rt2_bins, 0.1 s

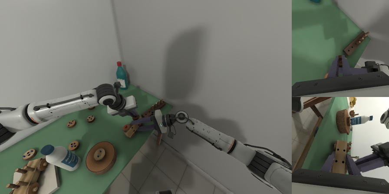R 450 24 763, 14 92 -37, 27 32 91, 43. L 503 25 802, 31 -31 -90, 3 -94 34, 13. Base. Head -6 43. Camera 152 -8 1263, 73 -7 -68, -10 -100 0

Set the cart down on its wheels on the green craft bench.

0 128 128 128 128 128 128 190 128 127 127 128 128 128 255 128 128 128 128 128
